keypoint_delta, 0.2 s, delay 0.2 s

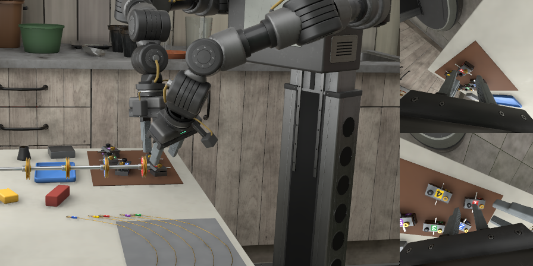R -96 387 1525, 7 99 -15, 70 -16 -69, 29. L -65 385 1457, -25 79 56, -72 23 -65, 44. Base. Camera 443, 1 22 98, 100 -4 0

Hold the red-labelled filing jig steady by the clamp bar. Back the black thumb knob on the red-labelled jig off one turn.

R514501471496496544473510526 L503518493479462538503491507 B500500500
